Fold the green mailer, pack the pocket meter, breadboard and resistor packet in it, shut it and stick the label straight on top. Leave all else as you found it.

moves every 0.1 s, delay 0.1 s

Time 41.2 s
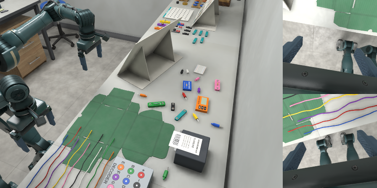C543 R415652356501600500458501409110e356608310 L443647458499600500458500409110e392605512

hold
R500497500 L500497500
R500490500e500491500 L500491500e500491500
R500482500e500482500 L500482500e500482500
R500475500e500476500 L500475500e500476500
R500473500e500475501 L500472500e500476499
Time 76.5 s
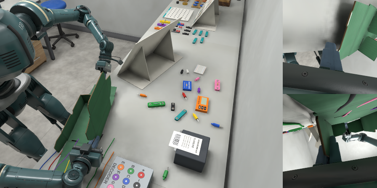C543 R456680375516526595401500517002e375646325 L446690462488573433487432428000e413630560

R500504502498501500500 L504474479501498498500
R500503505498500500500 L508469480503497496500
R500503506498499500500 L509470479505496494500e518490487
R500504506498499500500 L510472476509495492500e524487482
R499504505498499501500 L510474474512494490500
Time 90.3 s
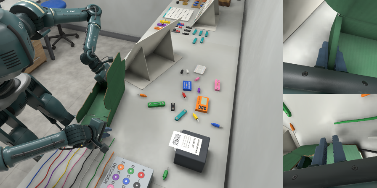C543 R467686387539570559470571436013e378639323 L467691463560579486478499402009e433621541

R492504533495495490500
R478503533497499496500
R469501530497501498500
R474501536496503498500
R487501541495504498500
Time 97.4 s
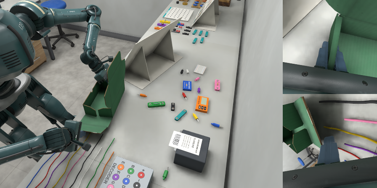C543 R441682386517574565483567428000e367632316 L466691461560578484480495402009e432622542

R519472517489505495500 L499504496503502498500e505500492
R519475520485506495500 L499505497503502498500
R516478522482506495500
R512482522482506494500
R508489514488504495500 L500504499500501498500
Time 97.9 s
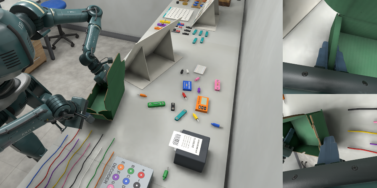C543 R449670394527584546482552416000e378627319 L466691461560579487479500402009e434622539

hold
hold
hold
R507499507488503494538
R515498513476505486500
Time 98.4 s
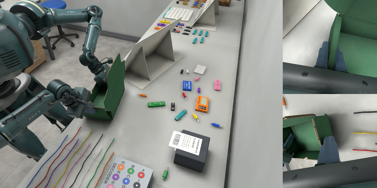C543 R451667398532587536481543412000e384625322 L466691461560579487479500402009e434622539

R519497520470505481500
R519500521471505481500
R516505522477504482500
R514512521484502484500
R510520517491500490500e516509525
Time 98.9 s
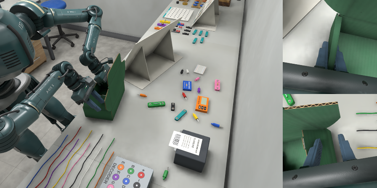C543 R459667407558581493479506402037e404624339 L466691461560579488480500402009e434622539

R506527511496500498500
R503531503500500503500
R501532499501500504500
R499531494501500504500
R498529492
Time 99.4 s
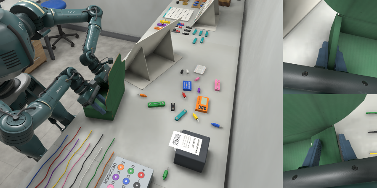C543 R462681412562577487479500402038e408631347 L466691461559579487479500402009e434622539

R498519493500500502500
R499508496
R500502498
Re502496501
hold
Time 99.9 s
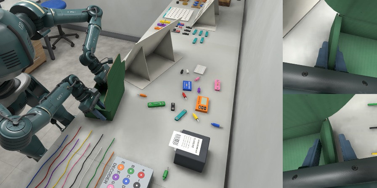C543 R461687410561578487480500402038e406633346 L466691460560579487479500402009e434622539

hold
R500501498500500501470
R500501497500501500500
R500499497499501495500
R502497496497501492500
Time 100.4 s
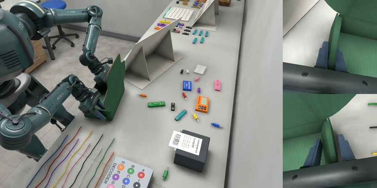C543 R461687410561578488479501402026e406633345 L466691460560579486478499402009e434622539

R502498496497500493500
R502500499498500497500
R501504502
R501508502
R501509501500500500497
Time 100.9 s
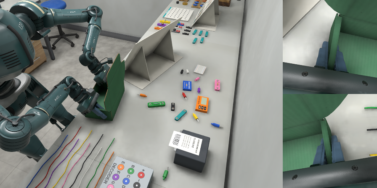C543 R461686408567573486479500402009e406633345 L466691460560579487479500402009e434622539

R500510501500500500506
hold
R500509501
hold
hold
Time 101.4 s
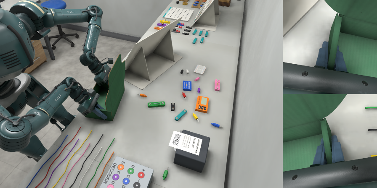C543 R462687409567573486479500402009e406634345 L466691460559580487479500402009e434622539

hold
hold
hold
R499509501500501500509
R499511501
R500510501
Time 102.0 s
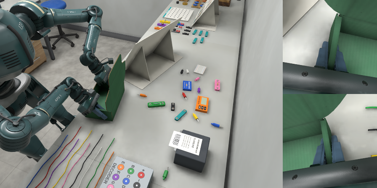C543 R462687409567573486479500402010e406634345 L466691460559580487479500402009e434622539

R500510501
hold
hold
R500509501
hold
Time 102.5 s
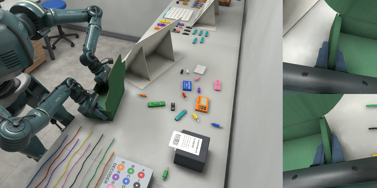C543 R461688409566574486479500402010e406634345 L466691460559580488480500402009e434622539

hold
R500509501500500499510
R500509501500500499504
R500511500
R501514500
R501516500
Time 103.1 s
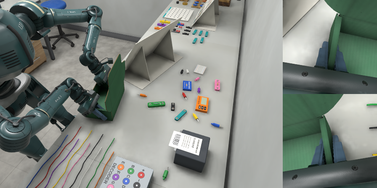C543 R461688409566574487479501402014e405634345 L466691460559580487480500402009e434622539

R501516500
hold
hold
hold
R501508499498501497495 L501501499
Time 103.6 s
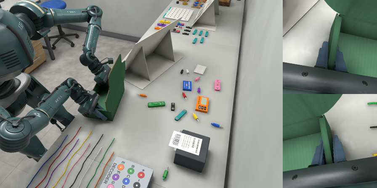C543 R461689409565575488480501402014e405635345 L466691460559580488480500402009e434622539

R501503499 L501500499
R502500499498500496500 L500499499499500496500
R503499498499498496497 L499499497499499496500
R504499495499496496500e497494493 L496500494500497497500
R505500491499494497500 L492501491500495498500
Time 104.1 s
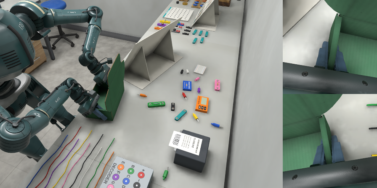C543 R461688408565575487481500402009e405634345 L466691460560579488481500402009e434622538

R505501489500491498500 L488501489499492498500
R506501487500490498500 L486502487499491499500
R506502487500489499500 L485502485500490499500
R506502487500489499500 L485502485500490499500
R506502488500490499500 L485502485500490499500e508512471
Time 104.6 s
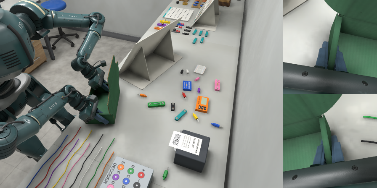C543 R464688401567574500499501400009e399629334 L459691454562578500500500400009e439628525

R506502490500491499500 L486502486500491499500e507509473
R505502491500492499500 L489502488499493499500
R504502493500494499500 L491502490499495499500
L494502494500497499500
hold
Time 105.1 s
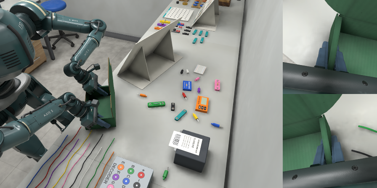C543 R466688397567574508512500401009e395626330 L454691449562578507512500401009e441631517

R502502500500500498500
hold
hold
R501502500500500499531 L499502498500501499531
hold
R501502500
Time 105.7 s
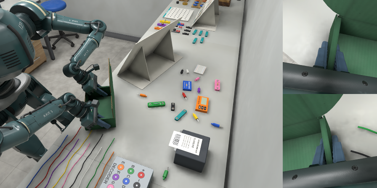C543 R466688397567574508512500401021e394626330 L453690448562578507512500401020e441632515

hold
L500503500
hold
R500499500 L499500500
R495486499500500502500 L495486500501500500500
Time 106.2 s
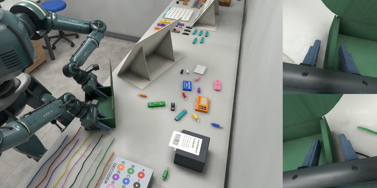C543 R466688397567574508512500401040e394626330 L453690448562578507512500401040e441632515

R489470498500500504500e497478492 L490470499500499500500
R483459496499499504500e494471490 L485459499500499500500e506482494
R478459493499499505500 L480459500e509469490
R472464487 L473464504500500501500e509460489
R468470480500499503500 L469472512500501502500e505463495
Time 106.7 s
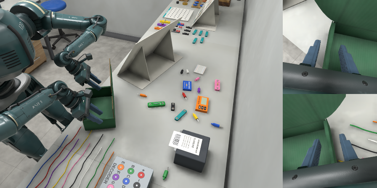C543 R456669394562578508513500401040e389614323 L445672449561579507512500401040e445620512

R466473467499498504500 L480482531500504507500e494472532
R468473457498496506500 L497490550501507512500
R472473451497494508500 L511497560501508515500
R476474449497493509500 L517502559501509515500
R477473444497492510500 L515508561501510516500
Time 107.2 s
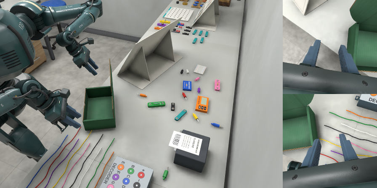C543 R440655372552585509521498402040e361607311 L443667473545589502500502400040e430610546

R476471442497492511500 L510513565501510517500
R476470440497492511500 L504517567501510517500
R475470438497492511500 L501519565501510516500
R475470437496491511500 L499517553501509513500
R475471439496491511500 L499513539501507510500
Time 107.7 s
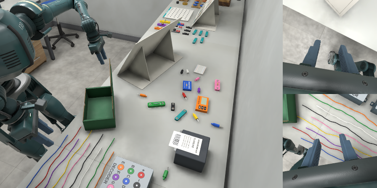C543 R428642345536593511534499406040e342607309 L446674502521598497484500401040e402611569

R479475447497493509500 L499507522501504506500
R483480458498495507500 L500503509
R488486470498496506500
R492490478498497504500 L500500500
R496494487
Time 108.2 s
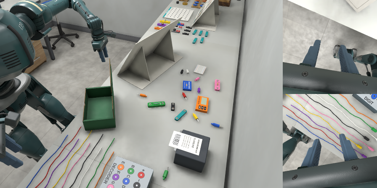C543 R418631323522597511544500410040e337607310 L446677510513599497479500402040e394611572

R498497495499500501500
hold
R501500500
hold
hold
hold
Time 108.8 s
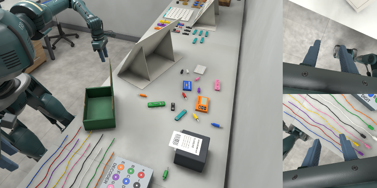C543 R417630321520597510545500411040e338607310 L446677510513599497479500402040e394611572

L501500501
hold
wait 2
R500499500 L500499500
R500494500e499492500 L500494500e500492500
R500486500e499484500 L500486500e500484500
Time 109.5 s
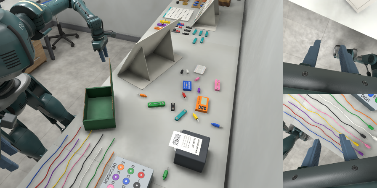C543 R417629321520597510545500411040e338607310 L446676510513599497479500402040e394611572

R500478500e499477500 L500478500e500477500
R500474500e500475500 L500474500e500476500
R500472500e501475500 L500472500e499475500
R500475500e500476500 L499475500e500476500
R500480500e499477500 L500480500e500477500
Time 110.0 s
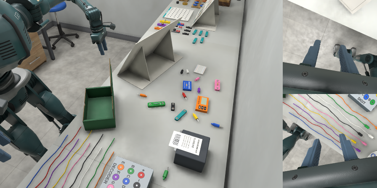C543 R417616321520597510545500410040e338593310 L446663510514599497479500402040e394598572

R500488500e498483500 L500488500e501483500
hold
hold
hold
hold
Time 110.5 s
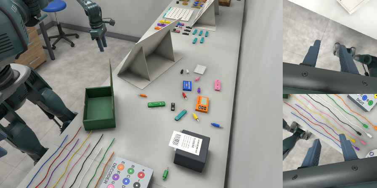C543 R417613321520597510545500411040e338589310 L446660510513599497479500402040e394594572

hold
B501501502
B504504507
B510508516
B517514525
B522519534
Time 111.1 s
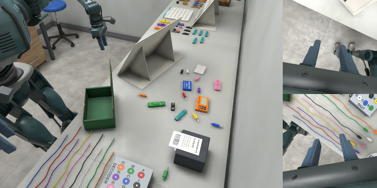C543 R424613324520597511547500412040e342589311 L447659515514599498482500402040e394594574

B527524542
B531528550
B535533556
B538536562
B540538565
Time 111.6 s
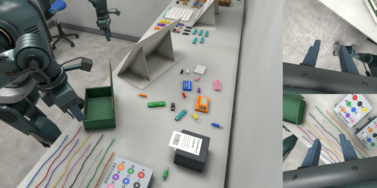C543 R466613355517597514564500423040e391589327 L452660547514599500502500400040e387594595

B542540569
B544541571
B544542571
B543541570
B542541570
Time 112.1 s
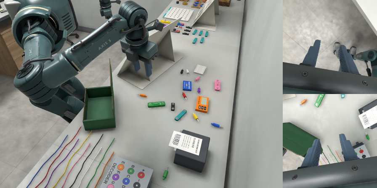C543 R507613401514597518580500439040e435589352 L449660584513599503524500403040e377594615

B541538567
B538536562
B535533556
B531529551
B527524543
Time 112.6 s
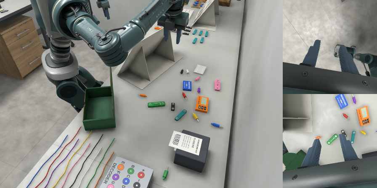C543 R537613460509598520592500461040e483589399 L436660623512599506547500412040e357594636

B523520536
B518515527
B511510518
B505505509
hold
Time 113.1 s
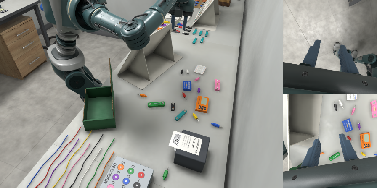C543 R544613482507598521595500469040e496589418 L429660636512599507555500416040e349594642

hold
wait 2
L500500500
hold
hold
R504508493500500500540
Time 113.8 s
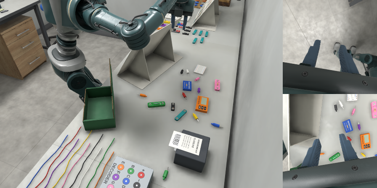C543 R544613482507597521595500469040e496589417 L429660636512599508555500416040e349594642

R510518484500500500540
R517531473500500500540
R521539465500500500534
R525546459
R527549456
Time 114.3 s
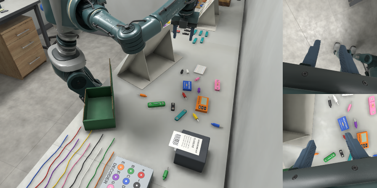C543 R550624472507597521595500469068e491592414 L429660636512599507555500416040e349594642

R527551456500499500500
R527551455
R528551455
R528550456
R527549457
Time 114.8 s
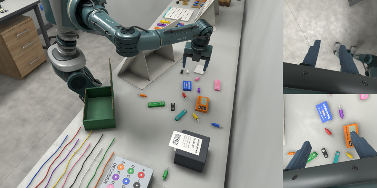C543 R564650449506597522595501470084e490593413 L429660636512599507555500416040e349594642

R525546460
R520536468
R515524479500500499500
R511516486
R508513489e512502512
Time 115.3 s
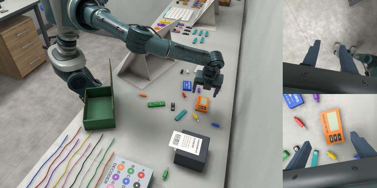C543 R575671430506597522595500470084e500596421 L429660636512599508555500416040e349594642

R505508494
R503502498
hold
hold
R498514508
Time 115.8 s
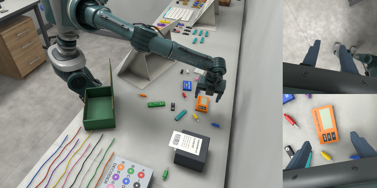C543 R577674427507597522595500470084e503597424 L429660636512599508555500416040e349594642

R497527514
R497533515500501500500
R498531511
R499526507
R499521502
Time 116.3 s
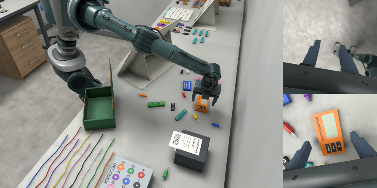C543 R576686432507597521595500469084e505600427 L429660636512599507555500416040e349594642

R500512500
hold
hold
hold
R500501501500500501462
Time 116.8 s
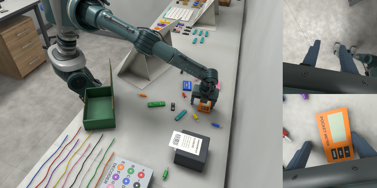C543 R576692433508597521595499469084e506603429 L429660636512599507555500416040e349594642

hold
hold
hold
hold
R498501500
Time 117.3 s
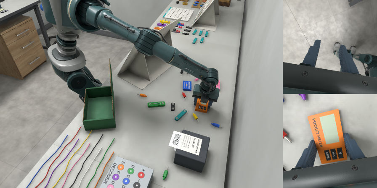C543 R577692433508597521595499469055e507603430 L429660636512599507555500416040e349594642

hold
hold
R498490501
R496471501
R490454504500502500500
R478449509500505500500
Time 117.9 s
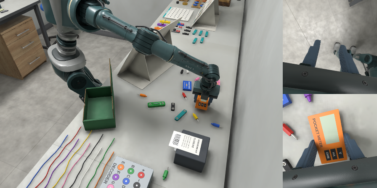C543 R575682434507598521595500468055e502598423 L429660636512599508555500416040e349594642

R469448513500507500500
R462447516501508500500
R458445518501509500500
R456444518501510501500e458504478
R455443518500510501500e464507483
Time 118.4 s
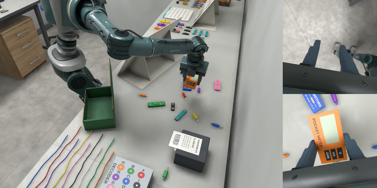C543 R558657441511597520590499456055e483594408 L429660636512599508555500416040e349594642

R455444519500510501500
R455444519500510501500
R456444519501510501500
R459448517501509501500
R467459514500507501500e498504500
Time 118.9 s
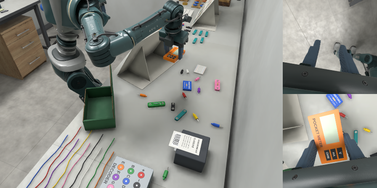C543 R535628450515597518580499440055e467596402 L429660636512599508555500416040e349594642

R475469511500505501500
R482477508501503501500
R488484505501502501500
R494492503500501501500
hold
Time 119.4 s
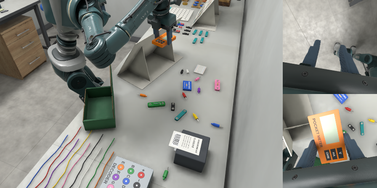C543 R524614454516597517575499434055e467597402 L429660636512599508555500416040e349594642

hold
hold
B500500499
B500503492
B500508480
B500513467
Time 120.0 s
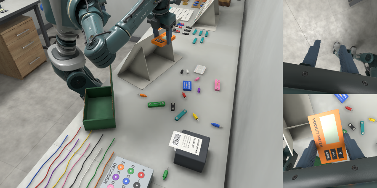C543 R524614454515597517574500433055e466597402 L430659636512599507554500416040e350594643

B500518455
B501522445
B502526436
B502528429
B502530423
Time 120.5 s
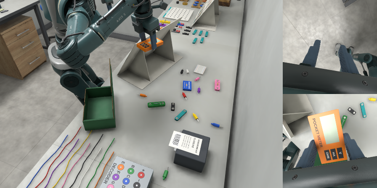C543 R504614442518597513560500420055e433597402 L447660638513599505537500407040e373594663

B502531420
B502532420
B502531422
B502530425
B502527431
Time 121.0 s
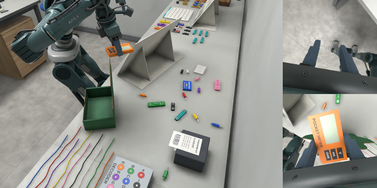C543 R474614432521597508537500407055e399597410 L470660636514599502512500401040e401594678

B501524439
B501520448
B501516459
B500511470
B500506483
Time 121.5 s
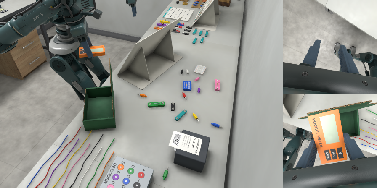C543 R449614430522597504517500401055e371597424 L488660630514599499491500400040e430594685

hold
hold
hold
hold
hold
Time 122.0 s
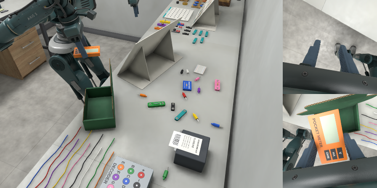C543 R446614430522597503514500401055e368597426 L491660629514599498488500401040e434594686

R500514501
R500531501
R500549502
R501559502e481504510
R501565503e487502508
